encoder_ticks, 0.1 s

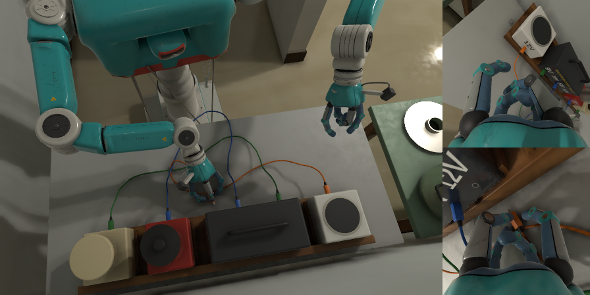R joints 89 24 -82 91 40 -73 -94, 579 19 12, 69 12 -71, -70 -12 -70, 0, tips 0 -16 122, 22 0 123, 0 -17 79, -22 0 123. L joints 102 96 -86 117 -99 56 46, 538 377 188, 66 -6 -75, 75 -5 66, 0, tips 0 -17 96, 21 0 123, 0 16 69, -21 0 123. Torso joints 293. Base. Camera 724 9 840, -32 9 -94, 26 97 1
3061,2322,1119,3081,2502,1221,977,0,0,-16,122,22,0,123,0,-17,79,-22,0,123,3213,3142,1072,3376,924,2682,2572,0,0,-17,96,21,0,123,0,16,69,-21,0,123,293,0,0,2048

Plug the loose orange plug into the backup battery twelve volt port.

3059,2329,1118,3085,2502,1222,976,0,0,-16,123,22,0,123,0,-17,78,-22,0,123,3213,3142,1072,3375,924,2682,2572,0,0,-23,85,22,0,123,0,17,77,-21,0,123,293,0,0,2048
